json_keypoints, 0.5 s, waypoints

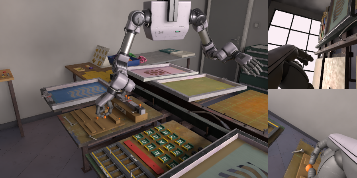R 413 -511 100, 0 0 -100, 19 -98 0, 2, tips 15 34 108, 22 55 110, 5 45 63, -12 42 56, -28 40 51. L 427 414 282, 42 53 -74, -90 36 -26, 96, tips 15 12 123, 26 -105 124, 5 -106 125, -16 -106 122, -40 -102 103. Base. Camera 1450 -604 668, -90 23 -36, 25 97 0
{"right": {"points": [413.0, -511.5, 220.4, 410.6, -500.4, 100.5, 414.7, -521.6, 100.4], "thumb": [15.4, 33.6, 108.4], "index": [21.6, 55.4, 109.7], "middle": [5.0, 45.0, 62.9], "ring": [-11.7, 42.4, 56.1], "little": [-27.7, 39.9, 51.4]}, "left": {"points": [376.4, 350.3, 370.6, 375.2, 434.6, 267.4, 479.2, 392.7, 297.1], "thumb": [15.0, 12.0, 123.1], "index": [25.9, -105.4, 124.4], "middle": [5.0, -106.2, 125.3], "ring": [-16.1, -106.3, 121.7], "little": [-39.7, -102.0, 103.2]}, "base": [0.0, 0.0, 0.000]}

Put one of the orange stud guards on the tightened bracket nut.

{"right": {"points": [412.7, -511.8, 220.3, 410.4, -501.6, 100.4, 414.3, -521.2, 100.3], "thumb": [16.4, 39.1, 106.5], "index": [21.6, 50.2, 107.0], "middle": [5.0, 44.4, 62.6], "ring": [-11.6, 42.1, 56.4], "little": [-27.5, 40.0, 51.3]}, "left": {"points": [376.1, 350.0, 370.4, 374.9, 434.3, 267.1, 478.9, 392.4, 296.8]}, "base": [-26.7, -47.1, -0.096]}
